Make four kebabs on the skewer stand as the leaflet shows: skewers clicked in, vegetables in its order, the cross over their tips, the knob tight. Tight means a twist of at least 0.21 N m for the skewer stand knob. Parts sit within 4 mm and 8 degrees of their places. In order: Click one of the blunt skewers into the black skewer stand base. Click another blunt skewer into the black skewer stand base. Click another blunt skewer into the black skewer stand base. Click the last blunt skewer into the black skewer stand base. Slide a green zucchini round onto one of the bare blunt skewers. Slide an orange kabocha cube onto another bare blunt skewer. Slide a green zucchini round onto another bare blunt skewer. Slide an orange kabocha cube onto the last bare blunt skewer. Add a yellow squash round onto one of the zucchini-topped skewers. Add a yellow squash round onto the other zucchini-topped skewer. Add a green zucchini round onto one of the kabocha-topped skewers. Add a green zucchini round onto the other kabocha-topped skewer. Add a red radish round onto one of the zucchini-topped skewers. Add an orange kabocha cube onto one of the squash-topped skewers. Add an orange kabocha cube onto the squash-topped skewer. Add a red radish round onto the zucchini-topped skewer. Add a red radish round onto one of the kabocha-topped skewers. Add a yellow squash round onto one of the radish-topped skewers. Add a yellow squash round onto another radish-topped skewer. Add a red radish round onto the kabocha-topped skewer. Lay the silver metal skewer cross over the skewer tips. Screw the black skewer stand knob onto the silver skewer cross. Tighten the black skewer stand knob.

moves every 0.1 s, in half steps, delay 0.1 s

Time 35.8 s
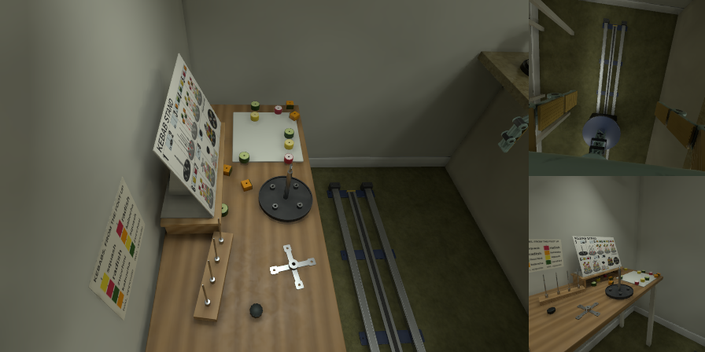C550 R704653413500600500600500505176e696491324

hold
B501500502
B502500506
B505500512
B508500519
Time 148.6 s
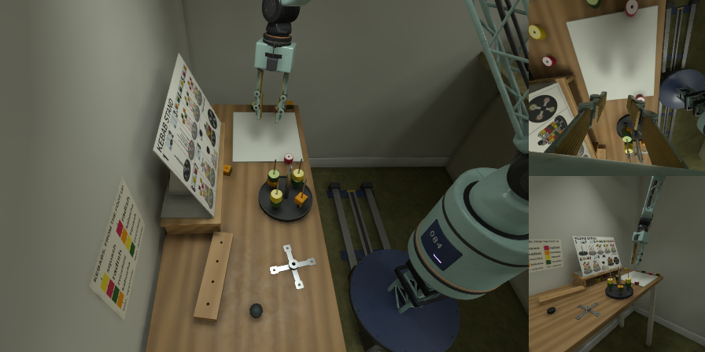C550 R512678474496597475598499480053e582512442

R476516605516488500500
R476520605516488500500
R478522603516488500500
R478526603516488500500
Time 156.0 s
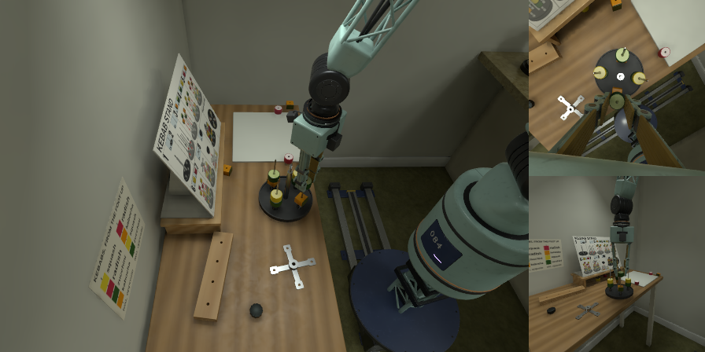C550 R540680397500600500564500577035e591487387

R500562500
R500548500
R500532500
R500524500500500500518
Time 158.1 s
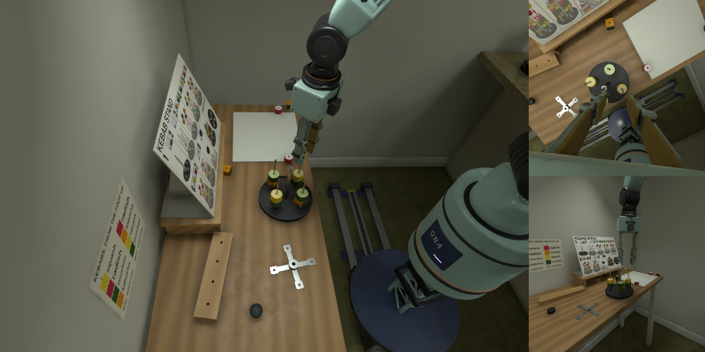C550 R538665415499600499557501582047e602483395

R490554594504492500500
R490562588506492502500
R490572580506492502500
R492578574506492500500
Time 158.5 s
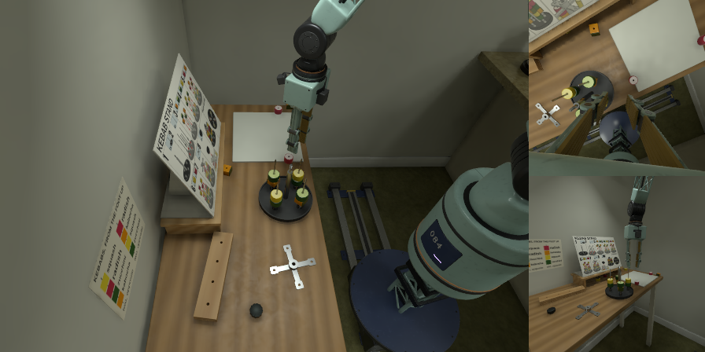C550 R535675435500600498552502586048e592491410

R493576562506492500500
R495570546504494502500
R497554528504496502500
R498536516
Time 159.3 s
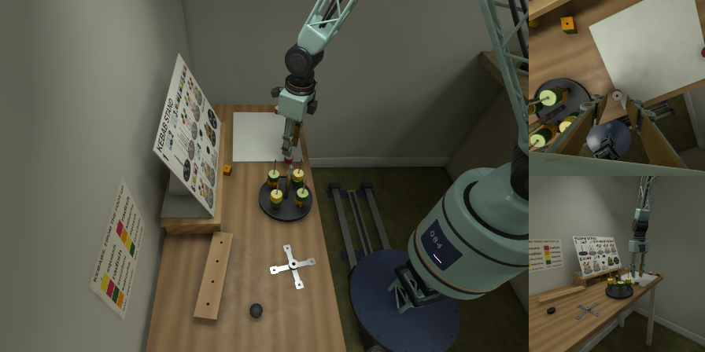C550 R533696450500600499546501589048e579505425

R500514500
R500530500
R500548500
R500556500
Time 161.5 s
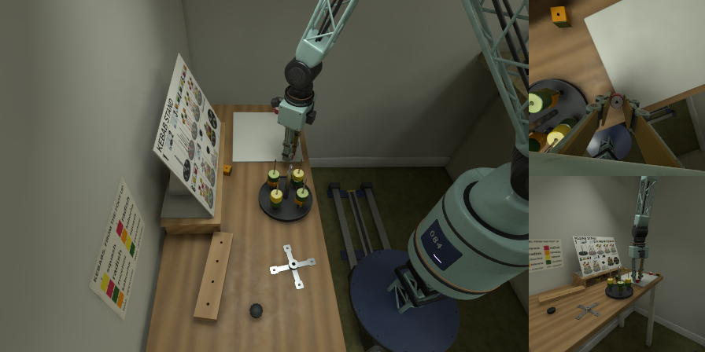C550 R533703450499600500546500589030e574510427

R503404464500508498500
R505406450498508498500
R507412438498508498500
R508424426498508498500
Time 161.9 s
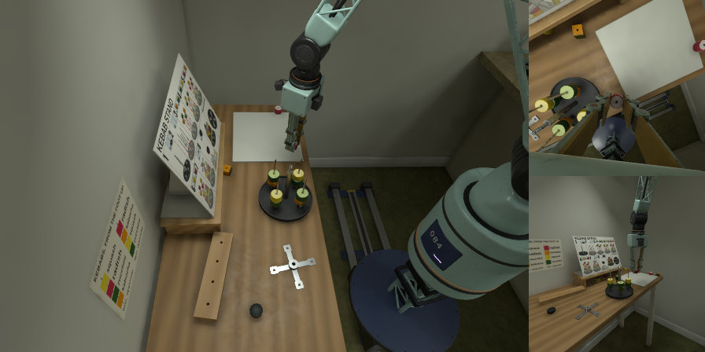C550 R534683442499600501552500586030e587496415

R510432416498508498500
R510442410496508498500
R512452404496508498500
R512468400496508498500
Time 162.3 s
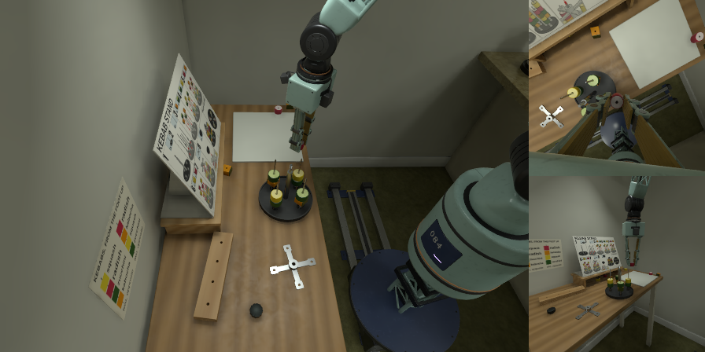C550 R536668426499600502557499582030e599485400

R512480396496508498500
R512502404494508498500
R510518420494506498500
R505526446494504498500
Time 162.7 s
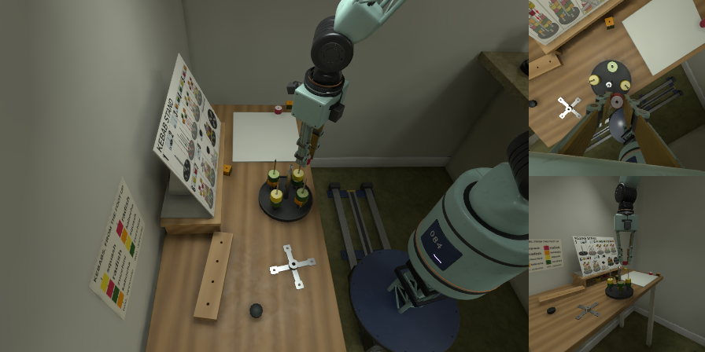C550 R539663405499600503562498579030e604481388

R503524470
R502516488496502500500
hold
hold
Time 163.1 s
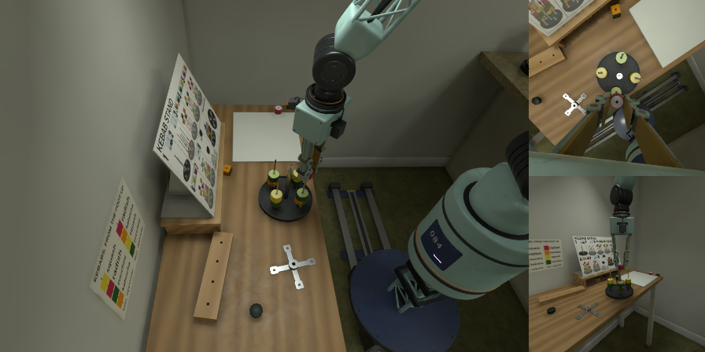C550 R540668397500600501563499577030e600482385

hold
R500510500
R500522500
R498530500
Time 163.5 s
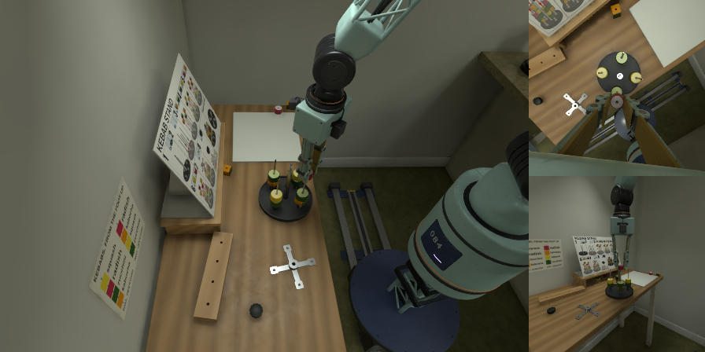C550 R540668397500600500564500577030e600483386

R500532500
R500542500
R500552500
R500554500
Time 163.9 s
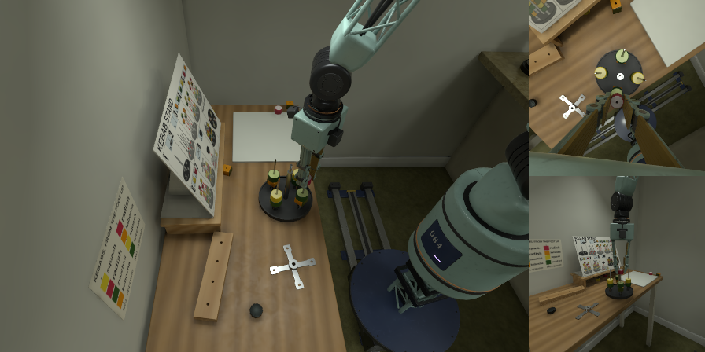C550 R540675397500600500564500577030e593486387

R500550500
R500540500
R500526500500500500517
R500512500
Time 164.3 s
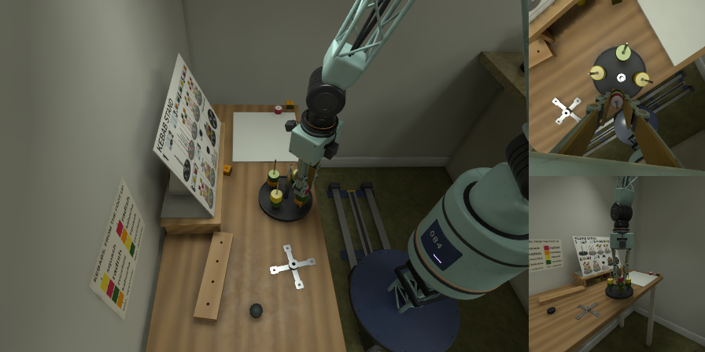C550 R540686397500600500564500577030e583492389

hold
hold
hold
hold
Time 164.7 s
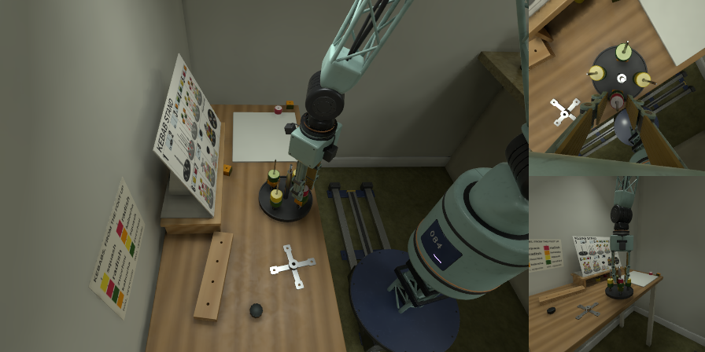C550 R540688397500600500564500577047e582494389

hold
hold
R500486500
R500470500
R498450502502496502500
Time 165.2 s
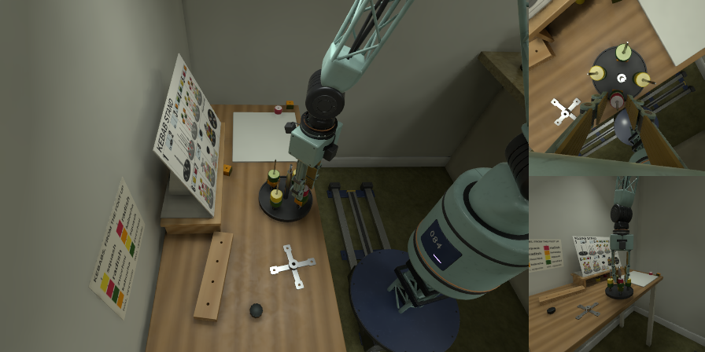C550 R540686397500600500564500577047e583493389

R490440508502490504500
R474444519504486504500
R459458531504484506500
R437480545504482506500
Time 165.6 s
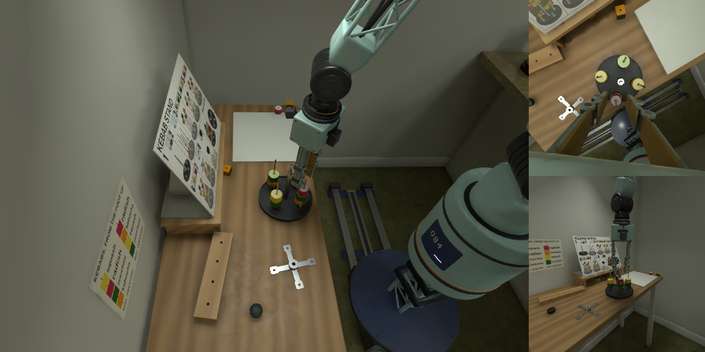C550 R538676399497600502559500581047e593486387

R425496558506480508506
R415512560506476510500
R415524560506476512500
R417530560506476514500
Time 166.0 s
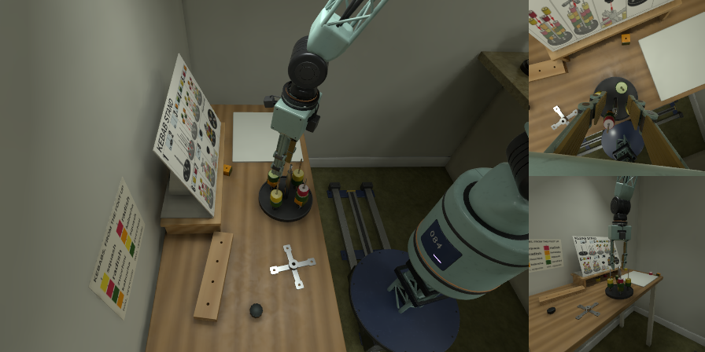C550 R521674411491600504544500590053e589489392

R417538558506478514500
R419542556506478516500
R421544554506476516500
R427548552506478516500
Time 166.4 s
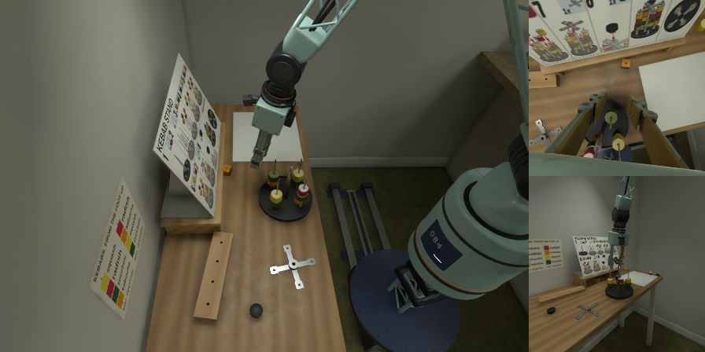C550 R503682423483599504528501596053e579498400

R429550546504478516500
R437548539504480514500
R447546533504484512500
R459538523502488512500
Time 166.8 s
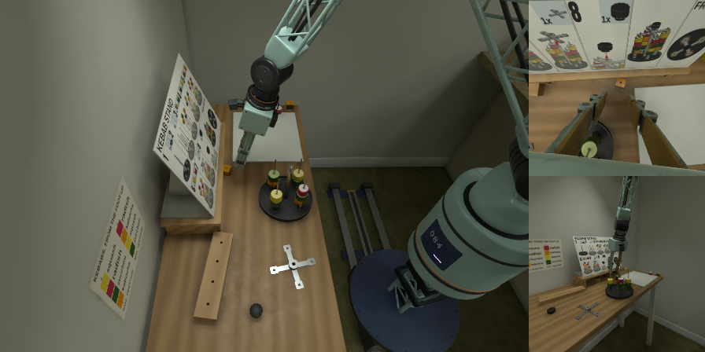C550 R489692432476597503512500599053e568508409

R470530515502490510500
R484516506
R492504500
hold
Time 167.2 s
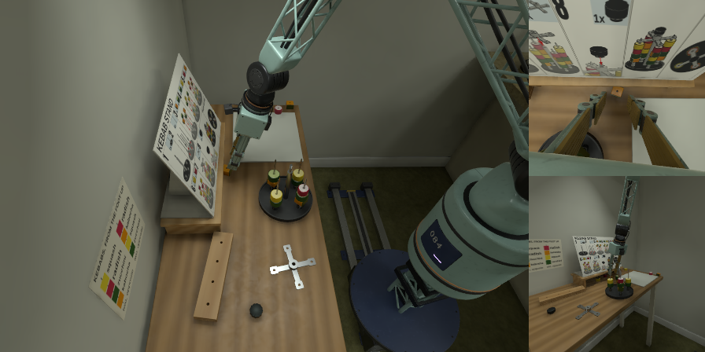C550 R484698435472596502506500600053e563514413

R500500500500500502500
hold
R500500500
hold
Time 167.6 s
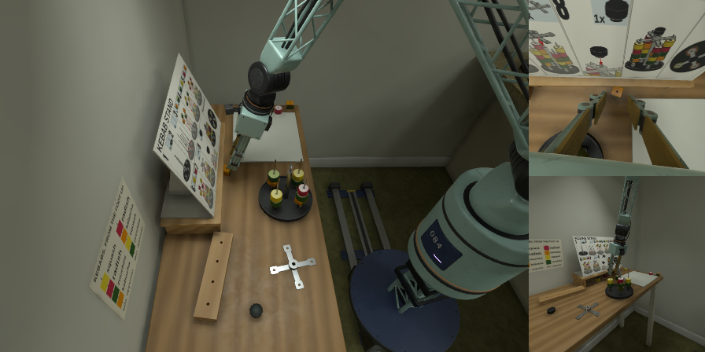C550 R484698435471596502507500600053e563514413

R496508500
R494520500
R488540500
R484552500
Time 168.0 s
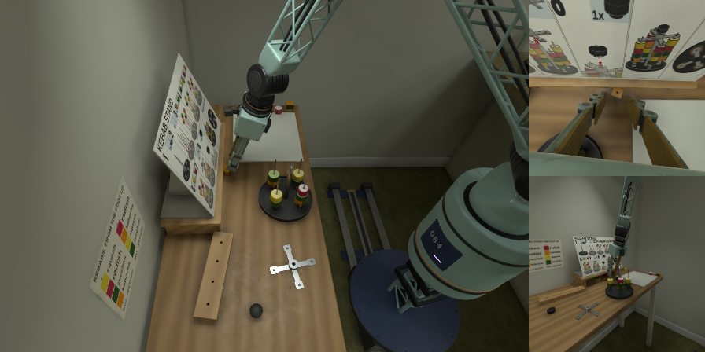C550 R483701435471596502507500600053e562515413

R482552502
R488538502
R492520500
hold
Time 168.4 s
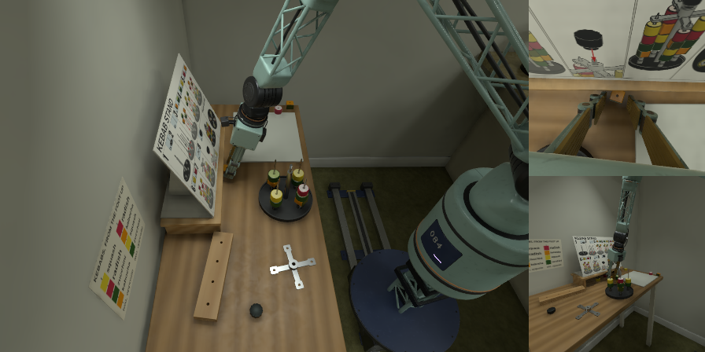C550 R481711435471596502507500600053e555524415

hold
R500498502500500502460
R498500502500500500460
R498500500500500500460
